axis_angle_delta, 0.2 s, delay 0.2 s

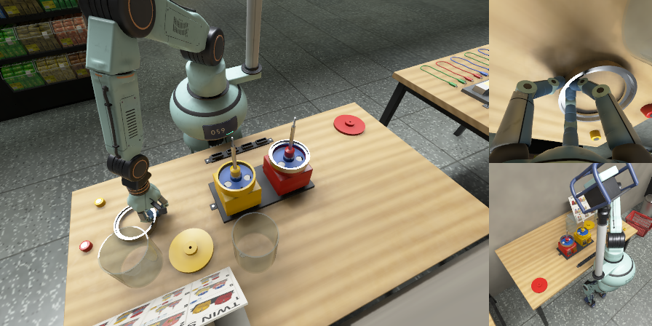R 310 -337 15, 0 -8 -100, 0 -100 8, 4, tips 0 -18 145, 5 3 146, -5 3 146. Base. Camera 793 -185 718, -61 24 -76, 39 92 -3

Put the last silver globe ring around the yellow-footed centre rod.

position: -0.3 2.2 3.2; rotation: -0.96 -0.05 -0.29 0.3; gripper: 2.3; thumb: 0.0 2.3 -1.3; index: -2.8 -1.6 -2.6; middle: 2.8 -1.7 -2.7
base: 0.0 0.0 0.0
